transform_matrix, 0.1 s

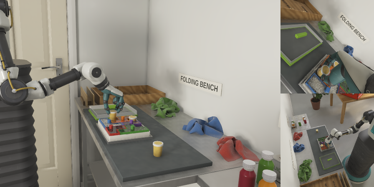R 463 -298 93, 3 2 -100, 99 10 3, 30, tips 15 23 124, 24 68 126, 6 68 125, -10 42 56, -22 41 51. Base. Camera -13 -1327 421, 51 84 -21, 86 -51 3
matrix: -0.103 0.994 0.027 0.463 0.995 0.102 0.018 -0.298 0.015 0.029 -0.999 0.093; gripper: 0.030; thumb: 0.015 0.023 0.124; index: 0.024 0.068 0.126; middle: 0.006 0.068 0.125; ring: -0.010 0.042 0.056; little: -0.022 0.041 0.051
base: 0.000 0.000 0.000

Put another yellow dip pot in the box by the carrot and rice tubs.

matrix: -0.103 0.994 0.028 0.463 0.995 0.103 0.018 -0.298 0.015 0.030 -0.999 0.077; gripper: 0.016; thumb: 0.016 0.032 0.123; index: 0.023 0.063 0.125; middle: 0.006 0.065 0.124; little: -0.021 0.041 0.052
